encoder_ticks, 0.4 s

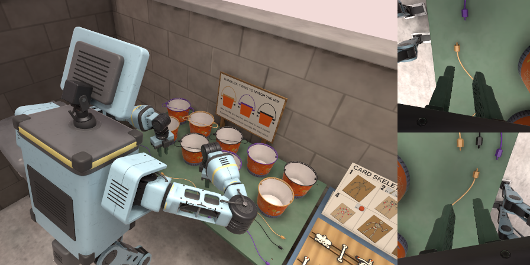R joints 74 69 -69 124 77 -90 126, 366 -327 156, 0 -1 -100, -95 -30 0, 25. L joints 84 8 -80 97 72 -99 154, 394 -30 157, 0 0 -100, 93 -36 0, 25. Torso joints 491. Base. Camera -306 -652 1081, 66 39 -64, 54 -84 5
2895,2835,1261,3463,2924,1019,3480,25,3008,2144,1139,3153,2863,921,3805,25,491,0,0,2048

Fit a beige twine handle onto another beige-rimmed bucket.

2793,2859,1225,3460,2831,1122,3701,25,2933,2145,1090,3147,2782,974,3977,25,490,0,0,2048
